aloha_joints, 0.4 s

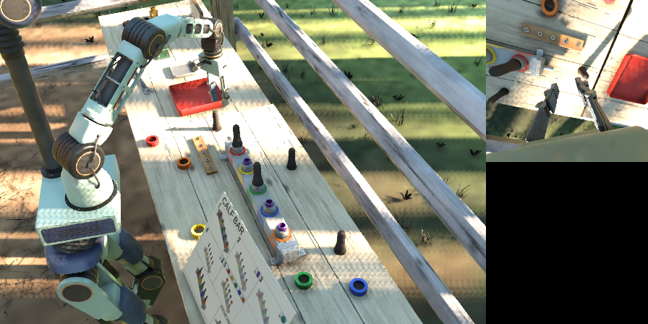R joints -32 44 20 75 -16 61 16, 470 417 183, 4 2 -100, -61 79 0, 42. Torso joints 395. Base. Camera 309 -1188 1268, 11 75 -65, 98 -19 -5
[-0.551, 0.763, 0.348, 1.311, -0.284, 1.069, 0.277, 0.30, 0.395, 0.000, 0.000, 0.000]

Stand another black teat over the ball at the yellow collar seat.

[-0.666, 0.951, 0.333, 1.093, -0.293, 1.140, 0.330, 0.30, 0.395, 0.000, 0.000, 0.000]
